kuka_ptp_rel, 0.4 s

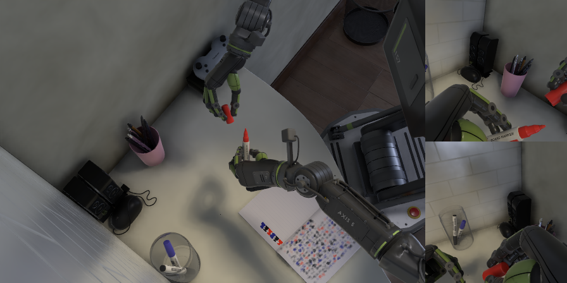R joints 83 30 -66 99 -109 57 -105, 530 49 242, -10 69 -72, 99 17 2, 9, tips 15 40 125, 22 63 127, 4 64 127, -12 73 122, -27 75 110. L joints 111 61 -114 120 60 -33 106, 510 134 174, 13 -71 -70, -98 -20 2, 10, tips 12 -28 125, 28 -51 125, 9 -56 125, -10 -38 58, -21 -41 53. Torso joints 286. Camera 531 564 1259, 4 -40 -91, -99 12 -10

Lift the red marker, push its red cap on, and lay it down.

R: PTP_REL {A1 -1.18, A2 -0.05, A3 -2.59, A4 13.73, A5 -22.40, A6 5.35, A7 20.32}
R: GRIP(0.0)
L: PTP_REL {A1 -0.02, A2 -0.03, A3 -0.02, A4 -0.07, A5 0.04, A6 0.04, A7 -0.04}
L: GRIP(0.0)
